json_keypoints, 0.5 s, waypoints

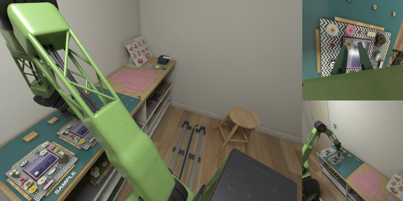R 706 1 60, -9 -38 -92, -73 -60 32, 29. Base. Camera -3 132 671, 52 -58 -63, -74 -67 0
{"arm": {"points": [716.7, 46.7, 170.2, 724.0, 16.0, 51.9, 688.1, -13.4, 67.4]}, "base": [0.0, 0.0, 0.000]}

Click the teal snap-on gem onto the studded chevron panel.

{"arm": {"points": [827.5, -10.7, 152.0, 831.4, -96.0, 64.2, 783.7, -95.3, 75.0]}, "base": [-0.1, 0.5, 0.000]}
